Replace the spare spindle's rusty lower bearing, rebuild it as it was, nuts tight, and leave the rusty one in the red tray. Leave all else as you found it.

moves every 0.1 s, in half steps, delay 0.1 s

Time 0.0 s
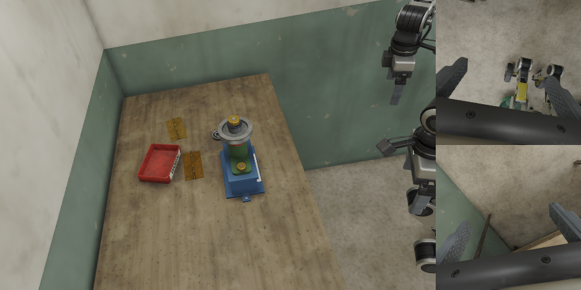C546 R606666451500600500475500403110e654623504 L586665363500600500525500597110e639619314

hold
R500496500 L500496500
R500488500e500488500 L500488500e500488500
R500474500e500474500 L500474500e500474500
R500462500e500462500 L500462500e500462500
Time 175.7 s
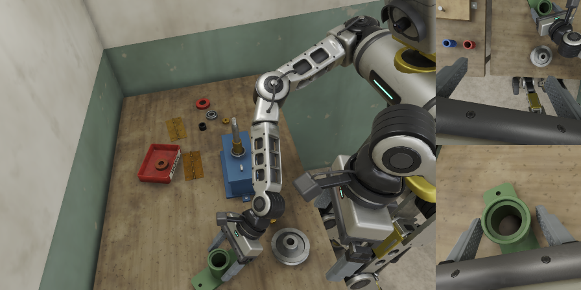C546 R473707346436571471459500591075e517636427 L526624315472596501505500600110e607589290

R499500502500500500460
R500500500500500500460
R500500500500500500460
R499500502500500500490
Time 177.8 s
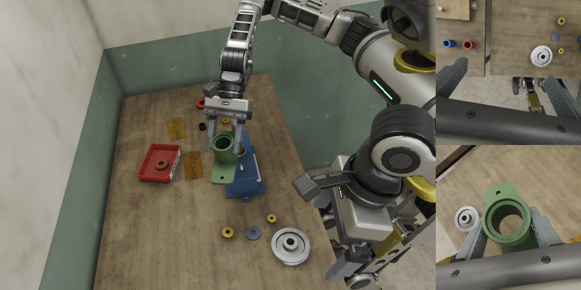C546 R485651400481577439405502531057e521606501 L526624315473596501505500600110e607589290

R521432590488470505500
R521440594488474505500
R520460592490480506500
R519482584493486505500
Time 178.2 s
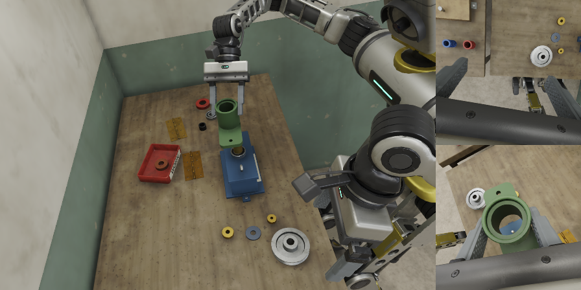C546 R488641417491573432401501514057e529611514 L526624315473596501505500600110e607589290

R514512559496492503500
R507528531e525516522
R502522510e512508511
R501502503e504500502
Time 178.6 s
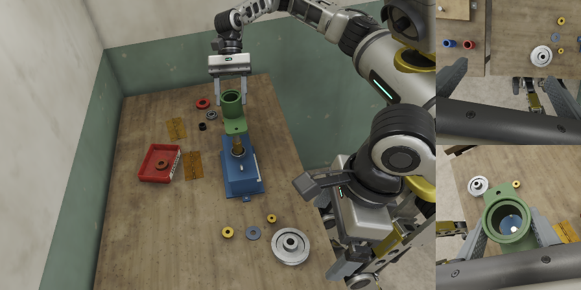C546 R490646428494571430400501509057e538617523 L526624315473596501505500600110e607589290

Re502500501
hold
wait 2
R502494501497500501500
R502496501
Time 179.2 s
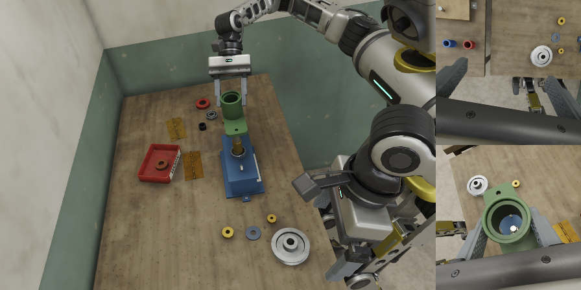C546 R491646428494571430400500509057e538617523 L526624315473596501505500600110e607589290

R502502501500502500500
R499514502
R502530501
R502546501
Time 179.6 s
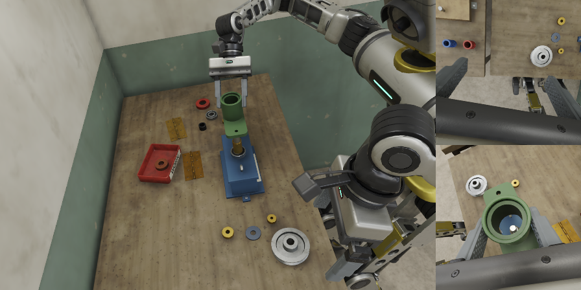C546 R490649428493571430401500510057e538618524 L526624315473596501505500600110e607589290

R502558501
R501564503
R502568501e498514499
R502566501e496514498
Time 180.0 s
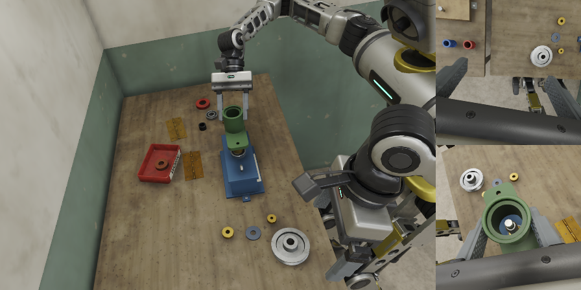C546 R490661428493571430401500510057e538621524 L526624315473596501505500600110e607589290

R502566501e496514498
R501564503e495518497
R501562503e494516495
R502552501
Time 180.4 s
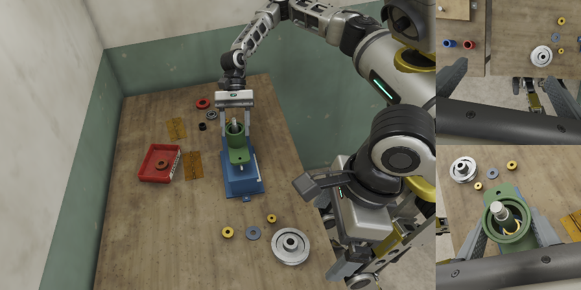C546 R490678428493571430401500510057e536626523 L526624315473596501505500600110e607589290

R502538501
R502522501
hold
hold
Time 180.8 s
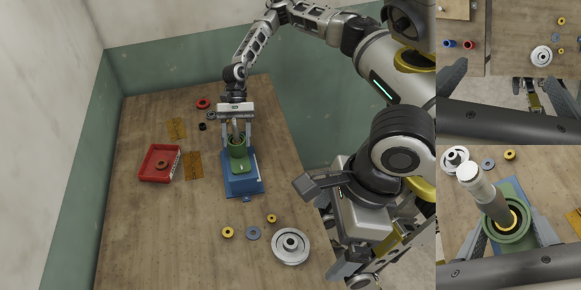C546 R490686428493571430401500510057e536627522 L526624315473596501505500600110e607589290

hold
R502502501500500500519
hold
hold
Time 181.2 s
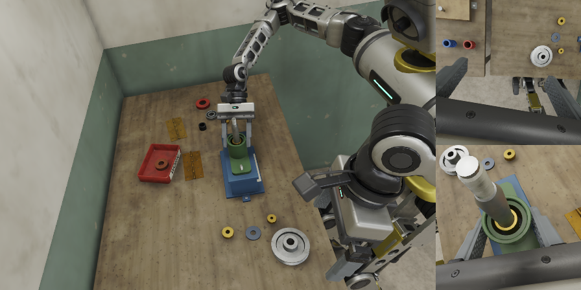C546 R490686428492571430401499510076e536627522 L526623315472596501505500600110e607589290

R502502501
R501498503
R501484519
R501470541503500499500
R493470569509502496500
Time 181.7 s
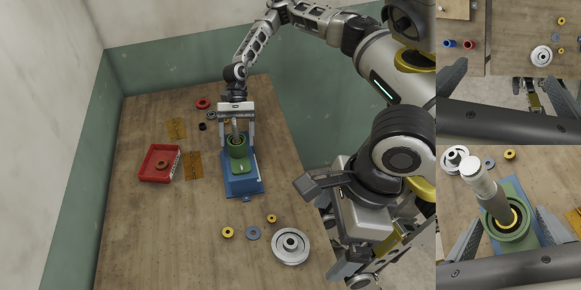C546 R491684431493571430401500510076e539627525 L526624315473596501505500600110e607589290

R484482586519504494497
R476496593525506491500
R471508593530508491497
R470518592531510492500
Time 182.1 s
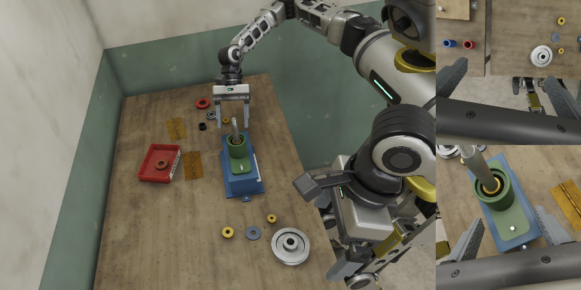C546 R487681449494581441401503514070e544625528 L526624315472596501505500600110e607589290

R468522592534510491500
R468526592534510491500e487488491
R466530591534510491496
R465532588535512494500
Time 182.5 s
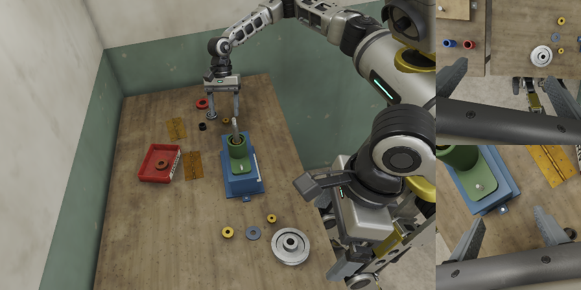C546 R480686468496593462403505522066e542624527 L526623315472596501505500600110e607589290

R466536586535512494500
R466538586532510494500
R467542584530510495496
R466546582529508497500
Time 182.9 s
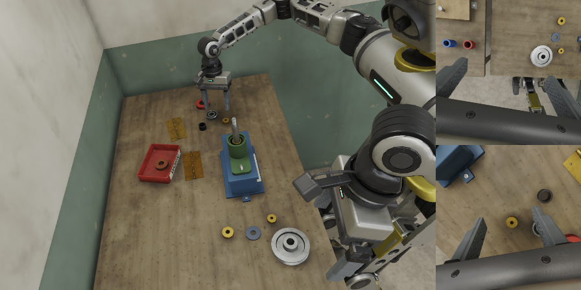C546 R473694487499599486405503531062e537624523 L526624315472596501505500600110e607589290

R467550575524506497500e470504475
R473552560514504498500
R481550540
R492534520
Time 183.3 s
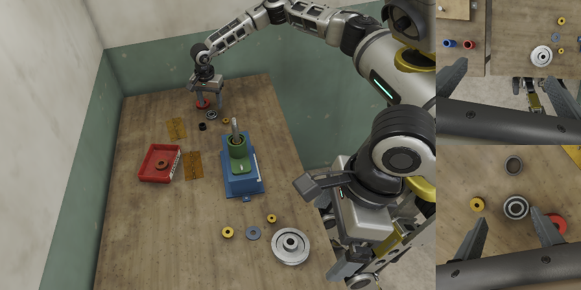C546 R466704501501600500406501535062e532626519 L526624315472596501505500600110e607589290

hold
hold
hold
R501524498
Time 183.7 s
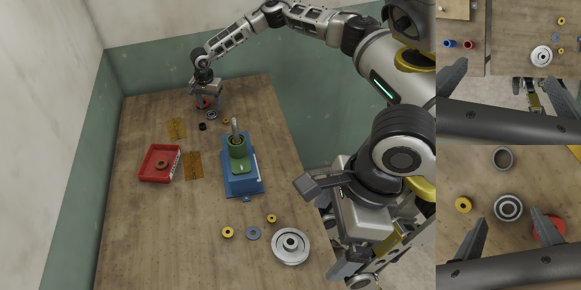C546 R466707503500600500406500535062e531627519 L526624315472596501505500600110e607589290

R501546498
R501542498
R498522499
R500510500
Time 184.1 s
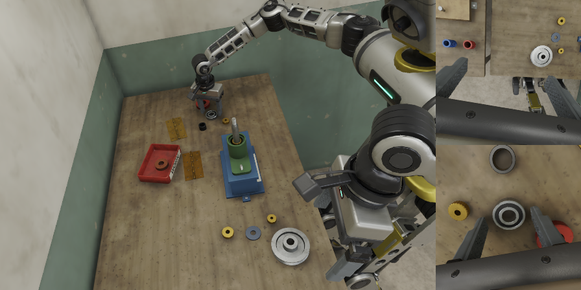C546 R466714502500600500406500535062e530630517 L526624315473596501505500600110e607589290

hold
hold
hold
R500500500500500500460
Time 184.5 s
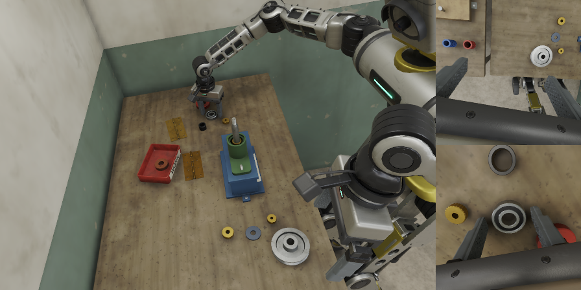C546 R466715502500600500406500535062e530630517 L526624315472596501505500600110e607589290

R500500500500500500460
R500500500500500500460
R500500500500500500490
R499484497500500500490
R502456492500500500490
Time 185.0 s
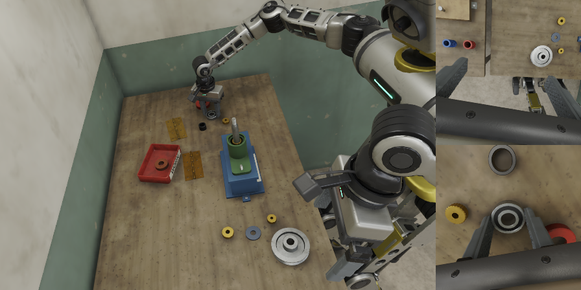C546 R466715502500600500406500535045e530630517 L526624315473596501505500600110e607589290

R506430480
R512414464
R518410448
R521412439e507464504
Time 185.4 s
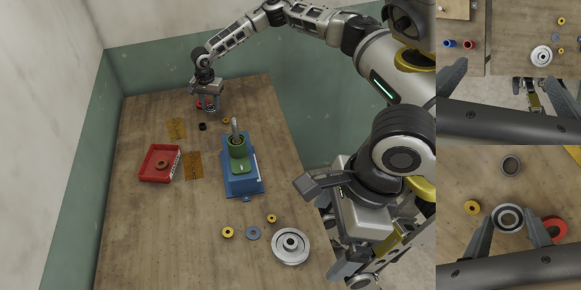C546 R468700497500600500406500535045e533624521 L526624315473596501505500600110e607589290

R525418432e501466498
R525424427
R525428423
R526430421
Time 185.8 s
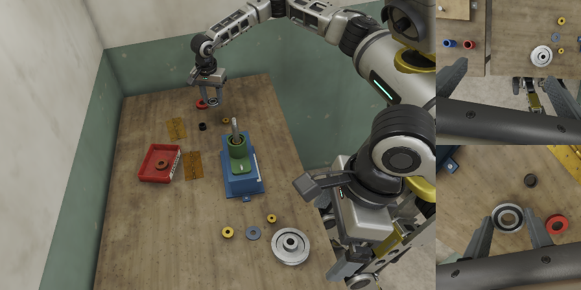C546 R473683482500600500406500535045e533618520 L526624315473596501505500600110e607589290

R527434419
R528436417
R528438416
R529442414
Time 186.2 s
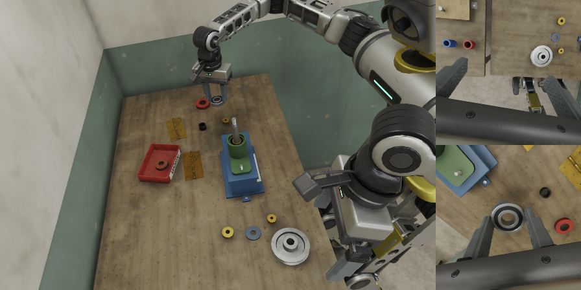C546 R479669465500600500406500535045e529612515 L526624315473596501505500600110e607589290

R530446412e474462459
R531446410
R531450410
R530458408
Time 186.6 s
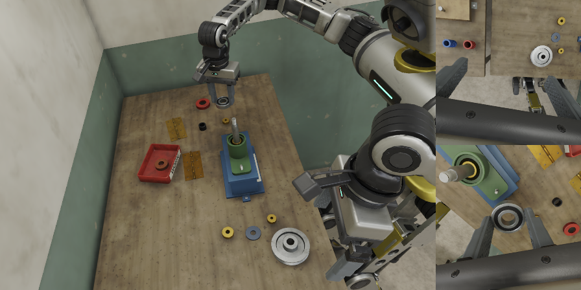C546 R484658448500600500406500535045e525606508 L526623315473596501505500600110e607589290

R527474419
R521496439
R512508464
R506506485
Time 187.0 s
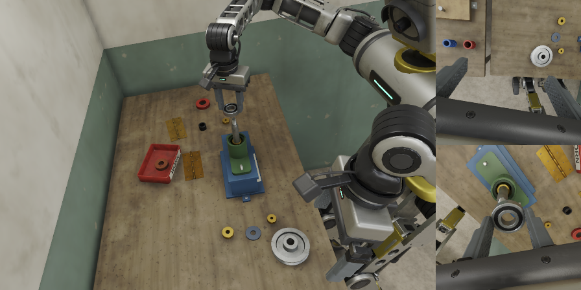C546 R491653431500600500406500535045e519602496 L526624315473596501505500600110e607589290

hold
R500500500
hold
R500504500
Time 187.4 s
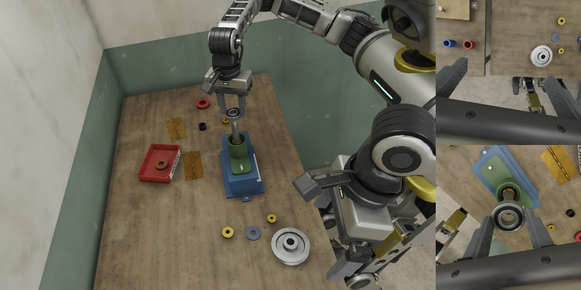C546 R491654430500600500406500535045e519602496 L526624315473596501505500600110e607589290

R499508502
R499518502
R500532500
R500542500e497510501
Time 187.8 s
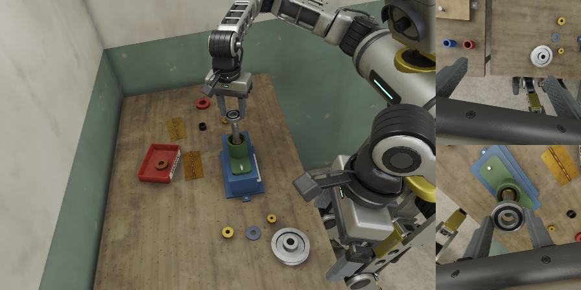C546 R491658430500600500406500535045e519604497 L526624315472596501505500600110e607589290

R500546500
R500546500
R500546500
R499550502
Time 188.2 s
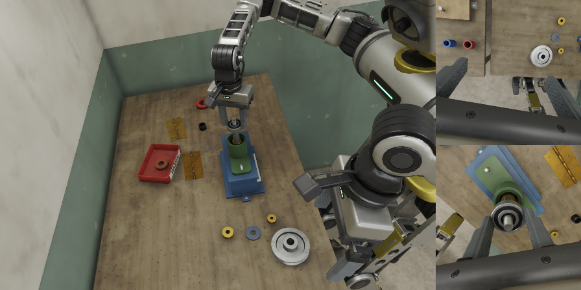C546 R491666430499600500406499535045e518606497 L527623315472596501505500600110e607589290

R499558502
R501556503
R501548503
R499542502501490498500
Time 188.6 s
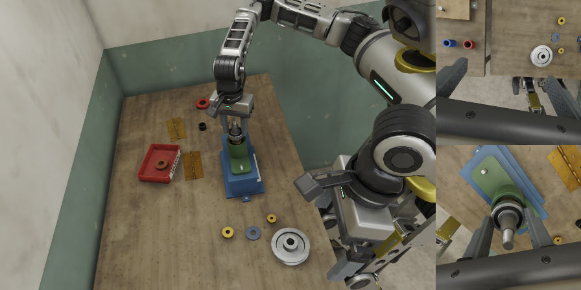C546 R491673430499600499406499535045e517609497 L527624315472596501505500600110e607589290

R499538502501472498500
R499532502501452498500
R499526502501436498500e496508498
R499522502500426500500
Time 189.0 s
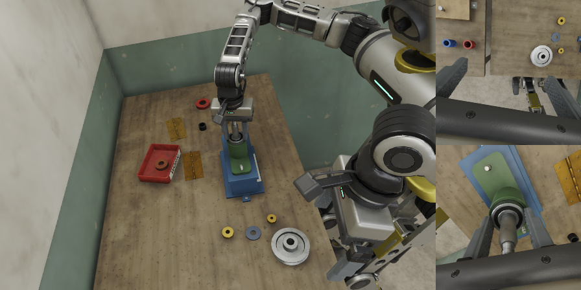C546 R491678430500600500400500504045e516612496 L526623315472596501505500600110e607589290

R502520501500422500500
R502522501500426500500
R499524502501432498500
R499528502501446498500
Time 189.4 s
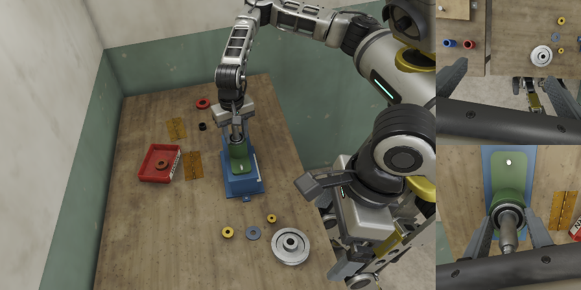C546 R491679430499600499411499455045e516613497 L527623315472596501505500600110e607589290

R501530503503462499500
R501528503503478499500
hold
hold
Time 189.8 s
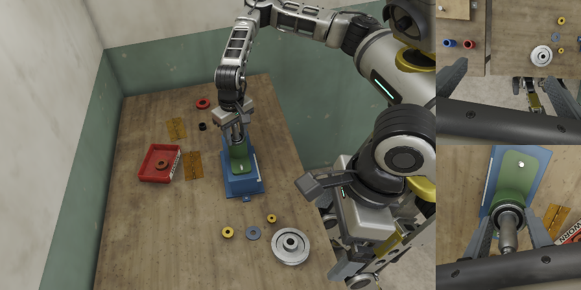C546 R491679430500600500420500441045e516614496 L527623315472596501505500600110e607589290

R501514503500496500500
R501502503500496500517
R499498502
hold
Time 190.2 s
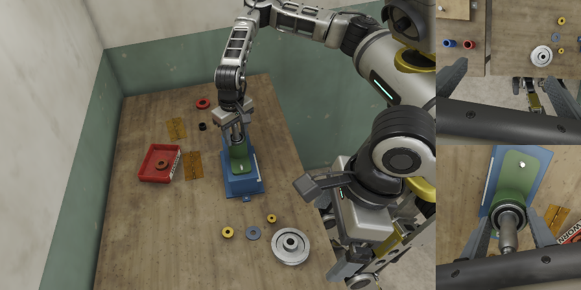C546 R491679430500600500420500440062e516614497 L526624315473596501505500600110e607589290

R500498500
R501496498
R505480491500496500500
R508464480500490500495e498474486
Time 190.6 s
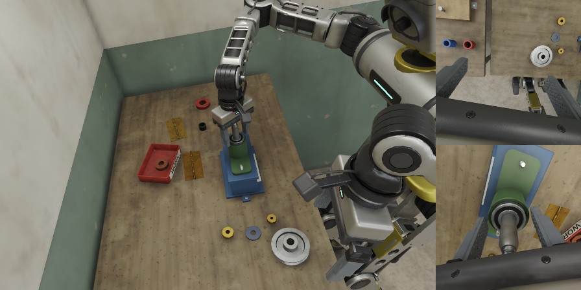C546 R491677429500600500421500438062e516613496 L526623315472596501505500600110e607589290

R519474451500476500500
R529496427500462500490
R535522412501448498500
R536538410500440500494
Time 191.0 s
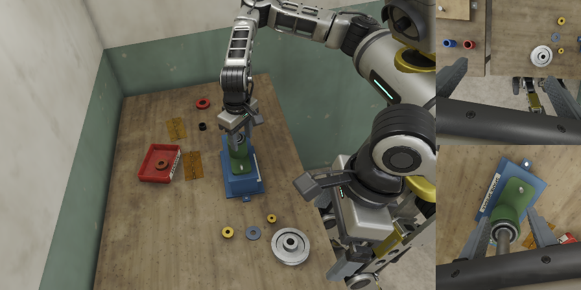C546 R497676416500600500440500420052e512611485 L526623315473596501505500600110e607589290

R536550410500434500500
R536556415500432500494
R535562417498434499500
R533566420498436499496
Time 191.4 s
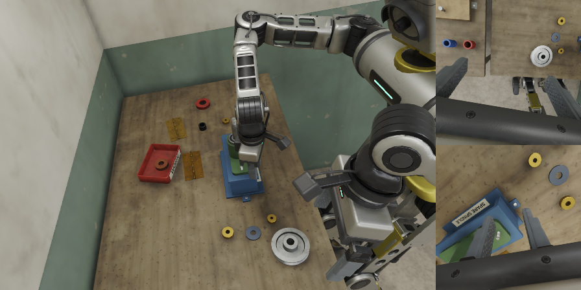C546 R504687397500600501484501401040e507618468 L526623315473596501505500600110e607589290

R530572425499442502500e497536419
R525578434499450502500
R519578451500468500500
R514572469498484499500
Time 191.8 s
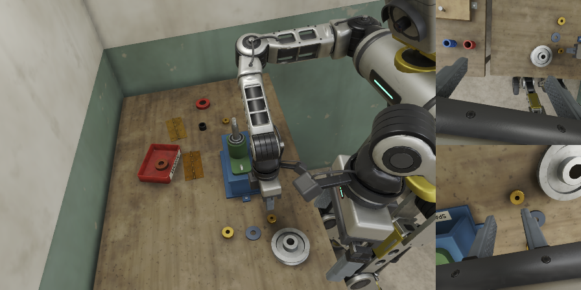C546 R510703383500600501520501402036e507627452 L526623315472596501505500600110e607589290

R506544485
hold
hold
hold
R500524500
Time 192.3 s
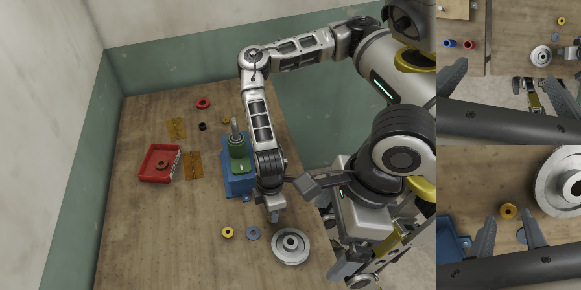C546 R511709381500600500522500403036e508630450 L526623315472596501505500600110e607589290

R500544500
R502542501
R500524500
R500510500
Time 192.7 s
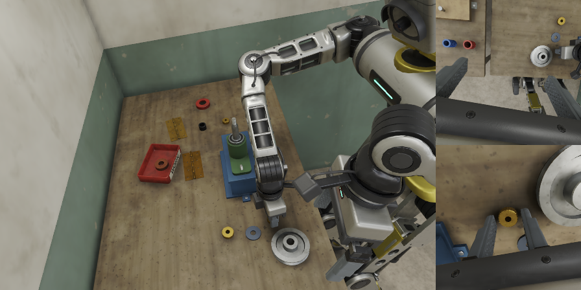C546 R511716381500600500522500402036e509635449 L526624315473596501505500600110e607589290

R500504500500500500464
hold
hold
hold
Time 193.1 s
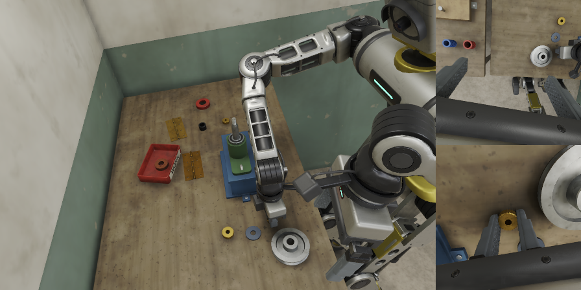C546 R511717381500600500522500402024e509635449 L526624315472596501505500600110e607589290

R499496502
R496476507500492500500
R492452516502482501500
R481434533502466501500
R473428547503450499500
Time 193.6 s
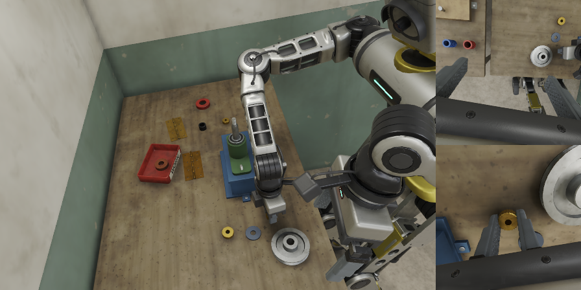C546 R510710384500600500531500405024e507629453 L526624315472596501505500600110e607589290

R468428556503438499500
R466430561503430499500
R462434564503430499500
R461440565504432497500
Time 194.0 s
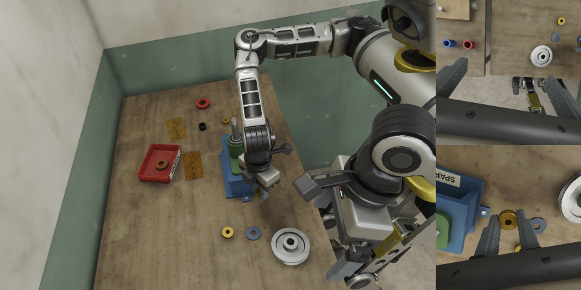C546 R502695396500600501570501429024e507621467 L526624315472596501505500600110e607589290

R460448567504440497500
R463460566503452499500
R470486552503472499500
R481510533
